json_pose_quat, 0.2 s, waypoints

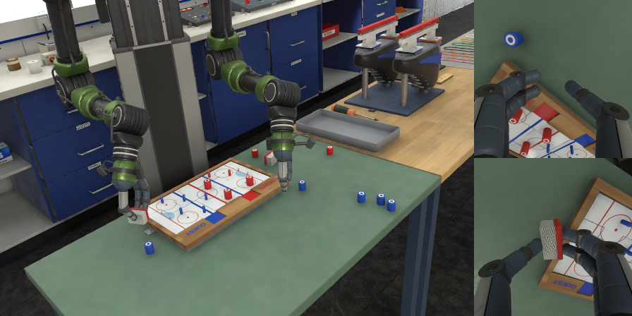R 376 -156 78, -3 2 -100, -83 56 4, 21, tips 0 -20 145, 12 18 146, -12 17 147. L 402 243 72, -7 1 -100, 90 -42 -7, 31, tips 0 24 146, 12 -24 146, -12 -24 146. Base. Camera 1386 -126 693, -86 21 -46, 29 95 -10
{"right": {"position": [0.376, -0.156, 0.078], "rotation": [0.008, 0.471, -0.882, -0.017], "gripper": 0.021, "thumb": [0.000, -0.020, 0.145], "index": [0.012, 0.018, 0.146], "middle": [-0.012, 0.017, 0.147]}, "left": {"position": [0.402, 0.243, 0.072], "rotation": [0.024, -0.843, -0.537, 0.024], "gripper": 0.031, "thumb": [0.000, 0.024, 0.146], "index": [0.012, -0.024, 0.146], "middle": [-0.012, -0.024, 0.146]}, "base": [0.000, 0.000, 0.000]}

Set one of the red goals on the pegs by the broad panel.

{"right": {"position": [0.362, -0.117, 0.077], "rotation": [0.005, 0.319, -0.948, -0.018], "gripper": 0.006, "thumb": [0.000, -0.011, 0.141], "index": [0.012, 0.010, 0.143], "middle": [-0.012, 0.008, 0.144]}, "left": {"position": [0.438, 0.321, 0.070], "rotation": [0.027, -0.811, -0.584, 0.024]}}
